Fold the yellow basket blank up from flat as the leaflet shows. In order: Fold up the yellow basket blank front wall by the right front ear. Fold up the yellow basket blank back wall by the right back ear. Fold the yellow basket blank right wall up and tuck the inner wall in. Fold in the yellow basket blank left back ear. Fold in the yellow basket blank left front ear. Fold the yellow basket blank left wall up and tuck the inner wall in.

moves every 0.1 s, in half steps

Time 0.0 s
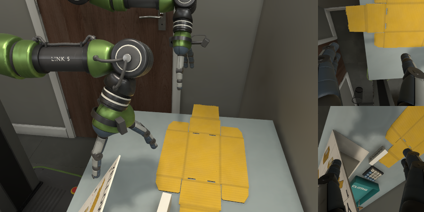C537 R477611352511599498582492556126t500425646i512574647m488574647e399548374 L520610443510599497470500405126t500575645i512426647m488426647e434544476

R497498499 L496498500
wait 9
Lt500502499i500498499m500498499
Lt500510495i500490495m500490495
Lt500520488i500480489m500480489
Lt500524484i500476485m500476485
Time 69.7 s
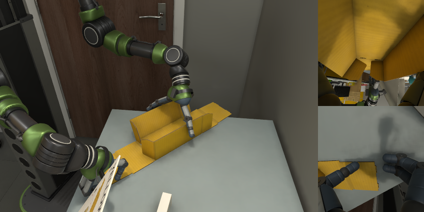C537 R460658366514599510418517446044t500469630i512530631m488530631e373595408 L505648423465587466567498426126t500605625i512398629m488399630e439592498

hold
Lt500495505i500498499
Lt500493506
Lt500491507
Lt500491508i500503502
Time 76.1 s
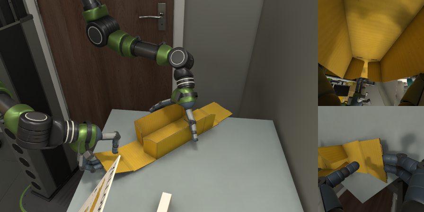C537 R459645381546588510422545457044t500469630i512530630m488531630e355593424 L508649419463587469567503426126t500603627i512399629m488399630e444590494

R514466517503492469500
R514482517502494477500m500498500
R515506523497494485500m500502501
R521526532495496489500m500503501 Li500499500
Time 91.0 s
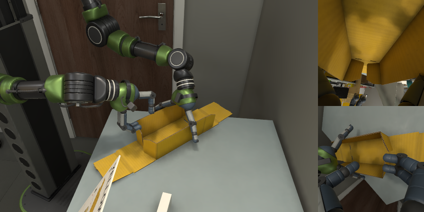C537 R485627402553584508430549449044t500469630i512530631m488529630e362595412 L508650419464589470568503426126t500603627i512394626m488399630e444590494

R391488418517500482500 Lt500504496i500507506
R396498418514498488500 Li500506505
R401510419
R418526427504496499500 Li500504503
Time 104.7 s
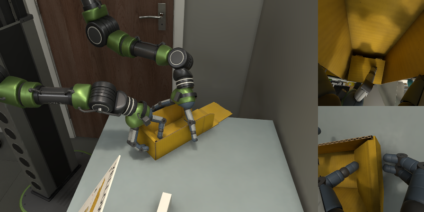C537 R492652401538588473421517442045t500468630i512531631m488530631e371595410 L508649420463588470567503426126t500603626i512398629m488399630e443590495

R500518500470502520500 Li500504502
R499514498477502515500t500501500 Lt500500499i500502501
R499510498483500511500 Lt500500499
R497508499490500507500 L497504502t500501499i500499499
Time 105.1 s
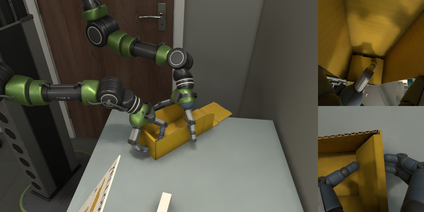C537 R492654400531587461419502441044t500469630i512531631m488530631e375595411 L508649420463588469567503426126t500600629i512401631m488399630e443590495

R498502501495500503500 Lt500504497
Lt500505496i500498499
Li500497498
Li500497498
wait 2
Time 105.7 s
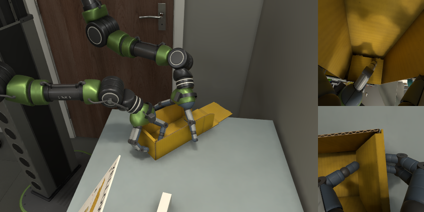C537 R492654400529587460419500441044t500469630i512531631m488530631e376595411 L508649420463588469567503426126t500604626i512397628m488399630e443590495

hold
R497502499
R496502501
Rt500500499 Lt500499500
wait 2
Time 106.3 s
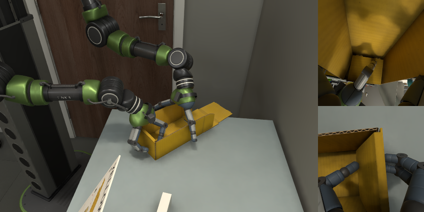C537 R492655400529587460419500441044t500469629i512531631m488530631e375595411 L508649420463588469567503426126t500600629i512397628m488399630e443590495

hold
Rt500501500 Lt500505496
Rt500500501i500495500m500495500 Lt500506495i500501501
R497500499 Lt500506495
R496500498i500495500m500495500
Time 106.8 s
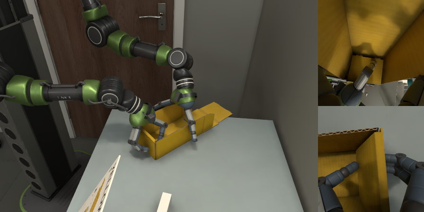C537 R492655400529587460419500441042t500468630i512527631m488527631e375595411 L508649420463588469567503426126t500603627i512397628m488399630e443590495

R495500496502500499500i500495500m500495500
R495500496i500495500m500495500
R495500496501500497500i500495500m500495500 Li500502501
R493500497501500497500i500495500m500495500 Lt500501499
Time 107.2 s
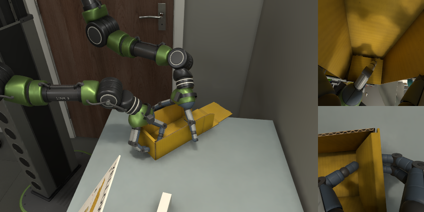C537 R491655400530587460419501441036t500468630i512522631m488521631e375595411 L508649420463588469567503426126t500605625i512398628m488399630e443590495

R493500497i500495500m500495500
R495502496503500498500t500499500i500495500m500501500 Lt500500499
R495502496i500495500m500502500 Lt500499500i500498498
R495500496502500496500t500505498i500497498m500496498 Li500497498
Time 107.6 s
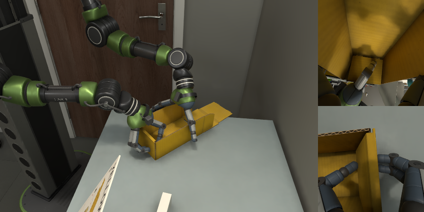C537 R491655399531587461419503441035t500467630i512517631m488520631e373595410 L508649420463588469567503426126t500601628i512401631m488399630e443590495

R496498498503500493500t500513495i500494496m500490496 Li500496497
R496498498506500491500t500520491i500490494m500486494 Lt500505496
R497498499508500487500i500490495m500489495 Lt500506495i500498498
R498496501508500487500t500512494i500487495m500487495
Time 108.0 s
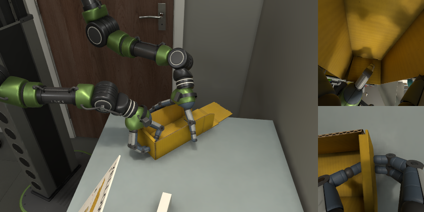C537 R490656399535587464419508441014t500481625i512511628m488512628e371595410 L508649420463588469567503426126t500603627i512398629m488399630e443590495

R499494503508500487500t500508497i500488496m500487495 Lt500503497
R499494503508500487500t500507498i500488496m500487495
R501492502510500486500t500507499i500490496m500487495 Li500497498
R501492502510500486500t500508498i500489496m500487494
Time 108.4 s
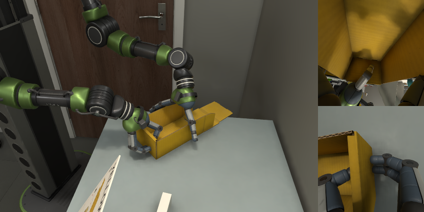C537 R490655399541586468420516442006t500483625i512506628m488508629e368595411 L508649420463588469567503426126t500603626i512398628m488399630e443590495

R501494502508500487500t500509496i500489494m500486492 Li500498498
R500494500508500487500t500511495i500488494m500485491
R500494500510500486500m500484490 Lt500502498i500501501
R500494500508502487500
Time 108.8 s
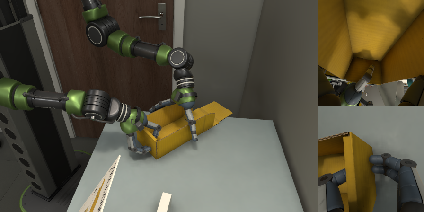C537 R490655399546584472422524443007t500482628i512505630m488508630e365595411 L508649420463588469567503426126t500603626i512397628m488399630e443590495

R501494502506502491500i500489493 Li500499500
Li500501501
Li500504503
Li500506505
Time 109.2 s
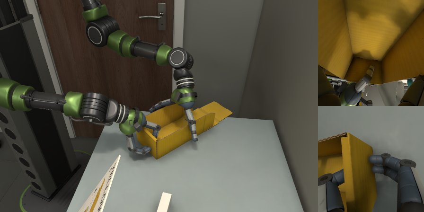C537 R490655398549583474422528443007t500482628i512504630m488508630e365595411 L508649420463588469568503426126t500603626i512395626m488399630e443590495

Li500505504
hold
R499496503500500500500t500509495i500492494m500486491
R499496503498500504500t500507497i500493495m500488492
R499496503493500512500t500506498i500494496m500488493
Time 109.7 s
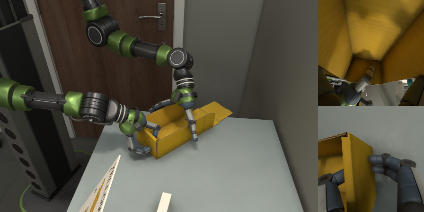C537 R490655398548583473422527443007t500482628i512504630m488508630e365595411 L508649420463588469568503426126t500603626i512399629m488399630e443590495

R501498502488500518500t500505498i500495496
R501500502482500524500i500496497m500489493 Lt500501499i500501500
R501502502478500529500t500504499m500490493 Li500500499
R498504501476502533500 Li500499499
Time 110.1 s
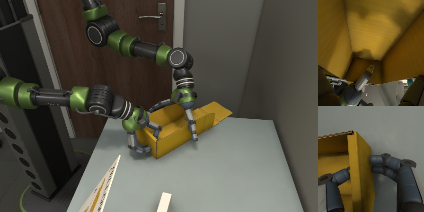C537 R489655398538586465420511441006t500482628i512505630m488506630e369595410 L508649420463588469568503426126t500603626i512401631m488399630e443590495

R498506501476502533500t500503500
R497510499482502527500t500502500m500492494 Li500495497
R497514499487502520500 Li500496497
R497520499i500497499m500494496
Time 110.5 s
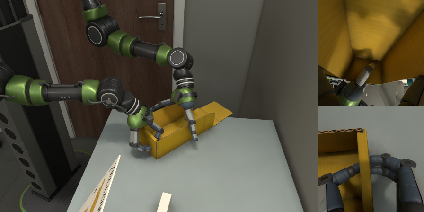C537 R489656398524586455419492441005t500482628i512504628m488504627e376595411 L508649420463588469568503426126t500603626i512396627m488399630e443590495

R497526502496500508500m500495497
R496534501
R496538501t500505497m500498501
R496538501
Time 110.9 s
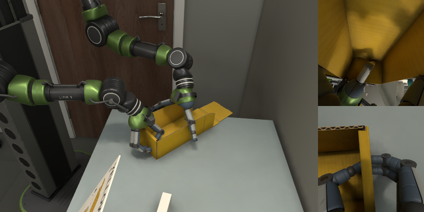C537 R489657398522587455420490441005t500482628i512505629m488504627e377594411 L507649420463588469567503426126t500603626i512397628m488399630e443590495

R494538499
hold
Rm500496499
hold
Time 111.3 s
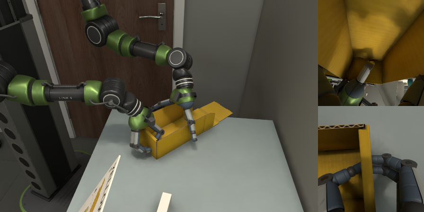C537 R489657398522588457420491440005t500483627i512506629m488505629e378594411 L507649420463588469568502426126t500603626i512397628m488399630e443590495

Ri500495498 Lt500501500i500501500
L499506498i500501500
L501508497t500499501i500499500
L501510497t500497503i500497498
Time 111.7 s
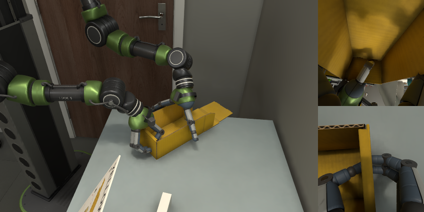C537 R489657398522588458420491440005t500483627i512506629m488505629e378595411 L507649420463588469568502426126t500606624i512397628m488399630e443590495

L501512497t500496503i500498498
L501514497t500496503
L502516496i500501501
L503516493
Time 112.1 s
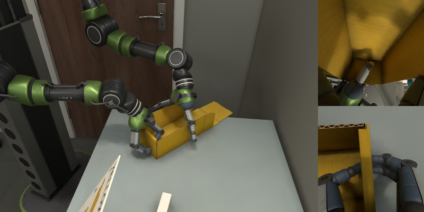C537 R489657398522588458420491440005t500483627i512506629m488505629e378594411 L508650420464588469568502426126t500601628i512397628m488399630e444590494

L503518493i500499499
L503520493t500501499
hold
Lt500502498
Lt500503498
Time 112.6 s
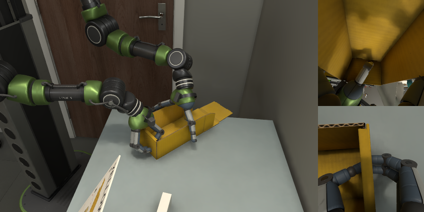C537 R489657399522588458420491440005t500483627i512506629m488505629e378594411 L508650420464588470568503427126t500600629i512398629m488399630e444590494

hold
Lt500503498
hold
R495536496 Lt500498501
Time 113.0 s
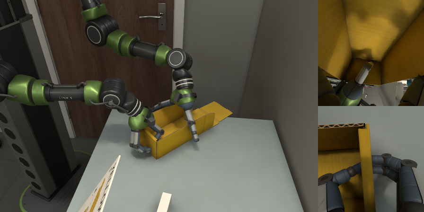C537 R489657399522588458420491440005t500483627i512506629m488505629e378594411 L508650420464588470568502427126t500607624i512398629m488399630e444590494

R495540496
R495542496 Lt500496503
R495546496 Li500499499
hold
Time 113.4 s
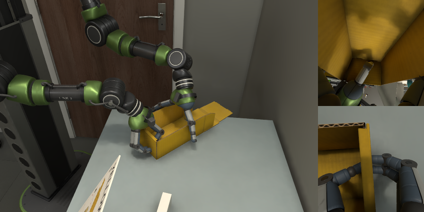C537 R489657399522588458420492440005t500484627i512506630m488505629e378594411 L508650420464588470568503427126t500600629i512398629m488399630e444590494

Lt500503498
Lt500503497
Lt500503498i500498499
Lt500501499
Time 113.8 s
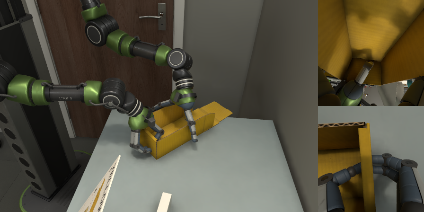C537 R489658399522588459420492440005t500484627i512506630m488505629e378594410 L508650420464588470568503427126t500605625i512395627m488399630e444590494

hold
R496542493 Lt500496503i500505504m500502501
R497532495 L501518494t500495505i500508507m500504503
R497524495 Li500507506
